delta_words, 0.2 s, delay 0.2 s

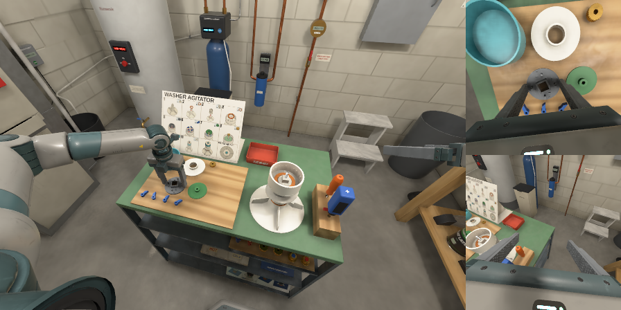R 486 359 370, -18 63 75, 98 11 14, 128. L -256 672 489, 0 100 0, 98 0 -19, 84. Base. Camera 705, 0 72 70, 100 0 0

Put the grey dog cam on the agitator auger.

L up 3 tipaway 0 close 26 B500500500
